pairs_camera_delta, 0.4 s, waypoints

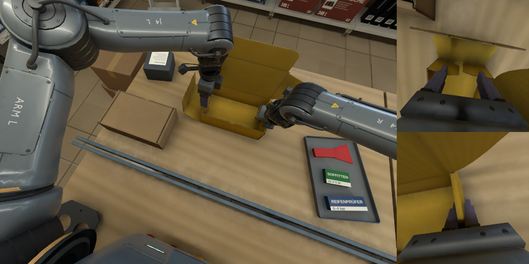R 272 -61 645, 14 -3 99, 94 30 -12, 14. L 36 -143 616, 0 36 93, 33 -88 34, 70. Base. Camera 1468, 0 -36 -93

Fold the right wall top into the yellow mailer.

R: position x=+0 y=+12 z=+25 rotation rx=+0.2 ry=+0.3 rz=-0.3 grip=+30 | L: position x=-1 y=+5 z=+5 rotation rx=-0.6 ry=-0.7 rz=+0.2 | base forward=+0 left=+0 turn_left=+0.0
